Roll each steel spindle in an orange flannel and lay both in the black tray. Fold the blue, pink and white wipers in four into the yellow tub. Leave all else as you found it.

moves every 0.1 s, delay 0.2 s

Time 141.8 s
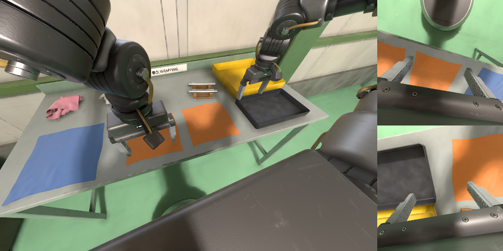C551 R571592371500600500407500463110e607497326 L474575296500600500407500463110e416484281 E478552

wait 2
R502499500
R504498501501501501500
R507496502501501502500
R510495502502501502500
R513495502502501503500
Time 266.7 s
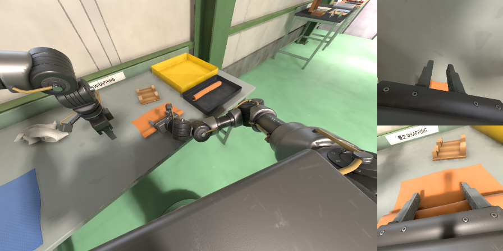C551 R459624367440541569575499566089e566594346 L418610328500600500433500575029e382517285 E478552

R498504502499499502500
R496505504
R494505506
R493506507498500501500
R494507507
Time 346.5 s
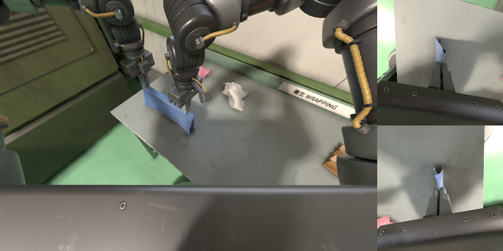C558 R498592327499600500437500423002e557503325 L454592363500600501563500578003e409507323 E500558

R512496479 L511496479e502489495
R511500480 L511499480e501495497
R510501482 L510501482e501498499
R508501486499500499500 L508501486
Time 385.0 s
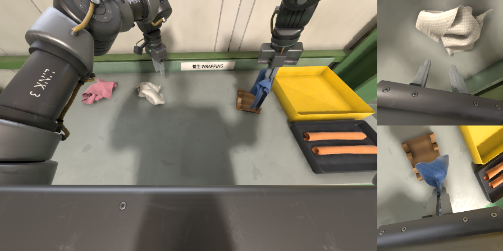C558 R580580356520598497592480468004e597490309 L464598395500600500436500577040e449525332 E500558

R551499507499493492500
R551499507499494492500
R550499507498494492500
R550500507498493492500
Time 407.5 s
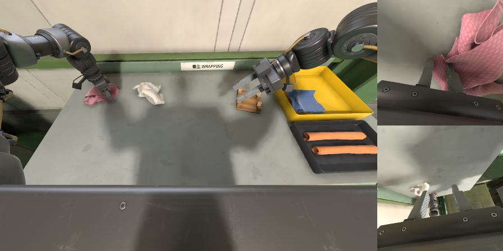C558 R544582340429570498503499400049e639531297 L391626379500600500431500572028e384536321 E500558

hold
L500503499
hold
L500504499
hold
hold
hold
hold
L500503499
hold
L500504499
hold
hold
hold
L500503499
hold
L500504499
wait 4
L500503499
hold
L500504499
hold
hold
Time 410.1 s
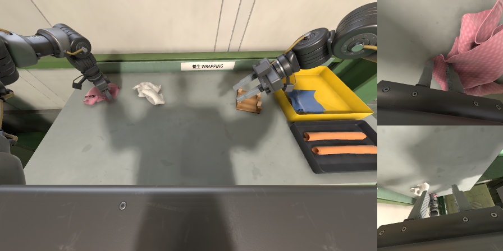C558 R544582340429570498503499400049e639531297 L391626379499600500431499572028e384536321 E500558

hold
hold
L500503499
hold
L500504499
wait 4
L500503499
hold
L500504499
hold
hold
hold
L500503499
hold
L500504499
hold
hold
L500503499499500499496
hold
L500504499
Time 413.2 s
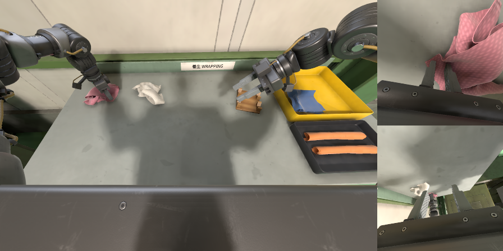C558 R544582340429570498503499400049e639531297 L391626379500600500431500572017e384536321 E500558

hold
hold
L500503499
hold
L500504499
hold
hold
L500503499
hold
L500504499
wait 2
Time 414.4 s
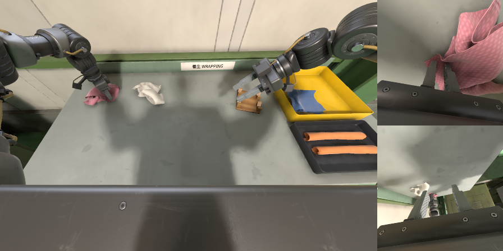C558 R544582340429570498503499400049e639531297 L391626379500600501431499572017e384536321 E500558

L500503499
hold
L500504499
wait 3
L500503499
hold
L500504499
hold
hold
L500503499
hold
L500504499
hold
hold
L500503499
hold
L500504499
hold
hold
L500503499
hold
L500504499
hold
hold
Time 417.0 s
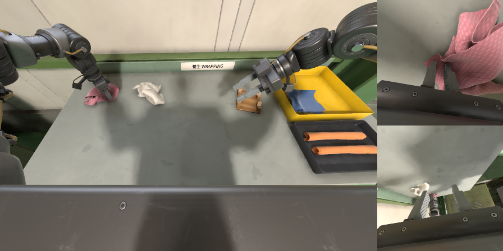C558 R544582340429570498503499400049e639531297 L391626379500600501431499572017e384536321 E500558

L500503499
hold
L500504499
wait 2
L500503499
hold
L500504499
hold
L500503499499500499496
hold
L500504499
hold
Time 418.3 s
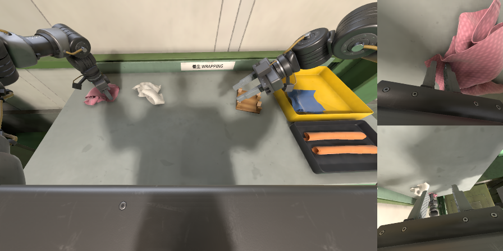C558 R544582340429570498503499400049e639531297 L391626379500600500431500572017e384536321 E500558

hold
hold
L501503499499500500497
L501503499499500500497
L500504499499500499497
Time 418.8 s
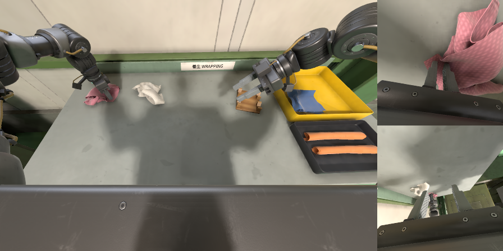C558 R544582340429570498503499400049e639531297 L391626379500600500431500572013e384537321 E500558

hold
L500503499499500499503
hold
L500504499500500500495
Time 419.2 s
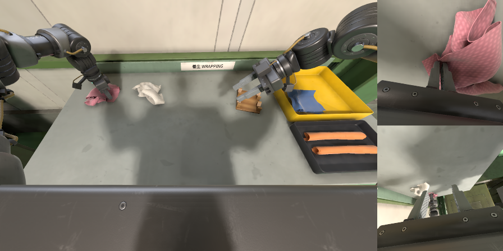C558 R544582340429570498503499400049e639531297 L391626379500600500431500572005e384537321 E500558

hold
hold
L500503499
hold
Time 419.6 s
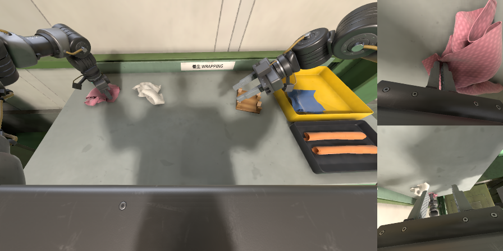C558 R544582340429570498503499400049e639531297 L391626379500600501431499572003e384537321 E500558

L500504499
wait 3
L500503499
hold
hold
L500494499499504499510
L501486499499508499500
L502486500499512500500
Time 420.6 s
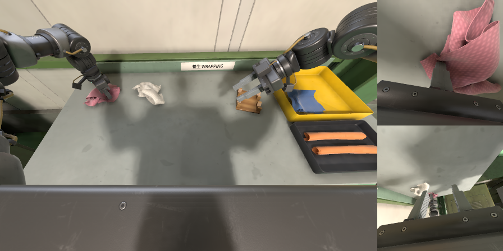C558 R544582340429570498503499400049e639531297 L391626379500600500431500572000e384536321 E500558

L504491500500515500505
L504496499500517500500
L504499500500517500506
L504499500500517500500
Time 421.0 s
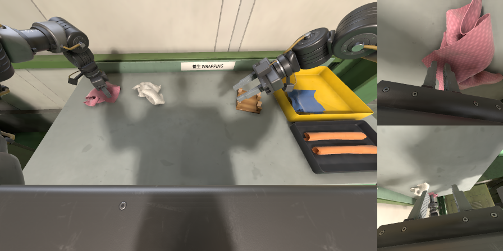C558 R544582340429570498503499400049e640531297 L392622379500600499443501582015e385533321 E500558

L504499500500517500506
L504499499500517500500
L504499499500517499506
L504499500500517499500
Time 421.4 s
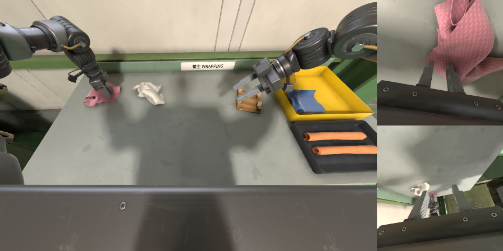C558 R544582340429570498503499400049e640531297 L394621378500600499466501594027e385531321 E500558

L504500500500517500503
L504501500500517500500
L504501499500516500500
L503502499500515500500
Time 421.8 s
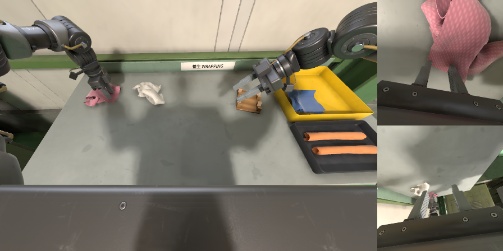C558 R544582340429570498503499400049e640531297 L396621378501600499490501599036e386530321 E500558

L502502499500514500500
L501502499500511500500e499503500
L501502500500508500500
hold
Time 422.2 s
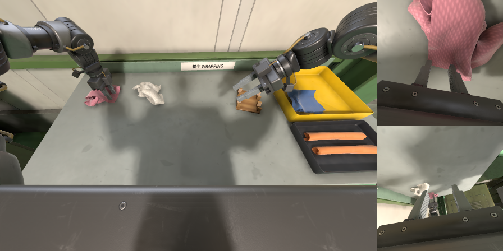C558 R544582340429570498503499400049e640531297 L397622378500600499513501599036e387530321 E500558

hold
hold
L501503499501500500500
L502506499
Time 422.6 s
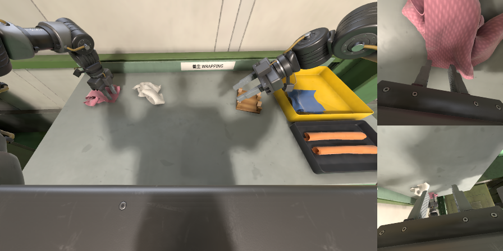C558 R544582340429570498503499400049e640531297 L397622378500600499520501598036e387531322 E500558

L502508499501500500500
L501508499
hold
hold
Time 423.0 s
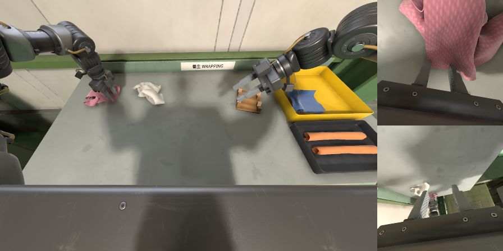C558 R544582340429570498503499400049e640531297 L398625378500600500520500598036e386532321 E500558

hold
L500500500
hold
L500503500
L500505500
L500505500
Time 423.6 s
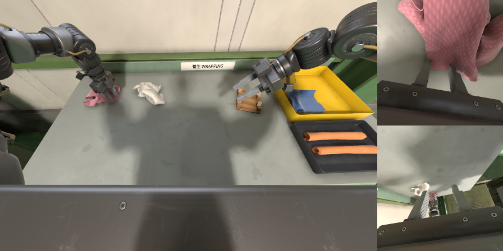C558 R544582340429570498503499400049e640531297 L398626378500600500520500598036e386532321 E500558

L500504500500500501500
hold
L500504500500500500500
hold
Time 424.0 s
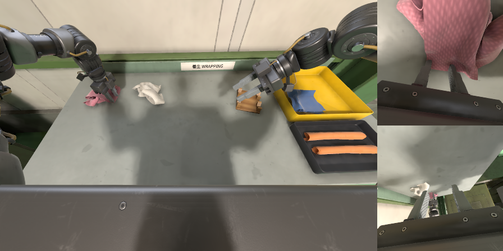C558 R544582340429570498503499400049e639531297 L398626378500600500520500598036e386533322 E500558

hold
hold
L500503500
hold
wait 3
